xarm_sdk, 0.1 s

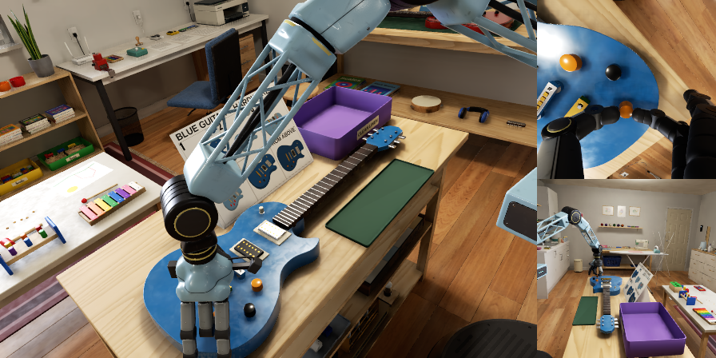R 445 694 71, 0 3 -100, -77 63 2, 17, tips 0 -22 158, 30 101 174, 0 19 160, -30 100 174. Camera -12 812 698, 70 -43 -57, -59 -80 -12
arm.set_servo_cartesian([445.3, 693.7, 71.1, 178.9, 1.5, -129.3])
arm.set_gripper_position(96)
arm.move_thumb(0.0, -22.0, 157.8)
arm.move_index(30.3, 100.6, 173.7)
arm.move_middle(0.0, 18.5, 160.1)
arm.move_ring(-30.3, 100.4, 173.6)

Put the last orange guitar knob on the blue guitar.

arm.set_servo_cartesian([445.3, 694.2, 63.3, 178.9, 1.6, -129.3])
arm.set_gripper_position(13)
arm.move_thumb(0.0, -18.9, 156.0)
arm.move_index(30.3, 100.2, 173.9)
arm.move_middle(0.0, 12.8, 157.4)
arm.move_ring(-30.3, 100.3, 173.6)
